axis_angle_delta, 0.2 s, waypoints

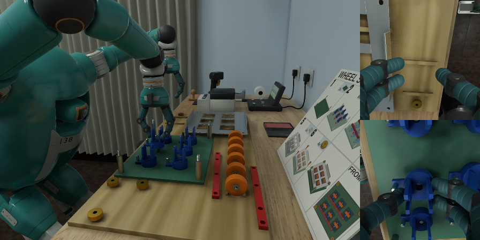R 438 -4 836, 1 -1 -100, 100 1 1, 28, tips 0 -24 145, 12 21 146, -12 21 146. L 412 273 907, 2 0 -100, -100 -1 -2, 37, tips 0 28 145, 12 -27 147, -12 -27 146. Base. Camera 669 -655 1083, -22 93 -29, 97 22 -4

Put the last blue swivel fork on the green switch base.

right position: 0.1 0.0 4.8; rotation: 0.32 0.73 -0.61 0.7; gripper: 3.4; thumb: 0.0 -0.2 0.0; index: 0.0 0.4 0.0; middle: 0.0 0.4 0.0
left position: 0.1 0.0 0.0; rotation: -0.32 0.04 0.95 0.6; gripper: 3.7; thumb: 0.0 0.0 0.0; index: 0.0 0.0 0.0; middle: 0.0 0.1 0.0
base: 0.0 0.0 0.0
